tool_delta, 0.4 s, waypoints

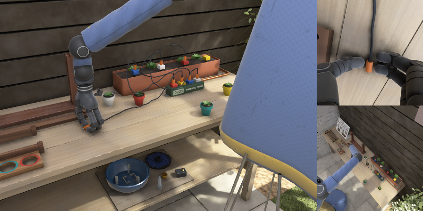R -288 685 1074, -1 100 0, 74 1 -68, 22, tips 0 -24 158, 15 21 159, -15 21 159. Base. Camera 687, 1 47 88, 100 -2 0

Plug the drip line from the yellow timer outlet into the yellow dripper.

R500500502500500500489t500506500i500494500m500493500 B500500500
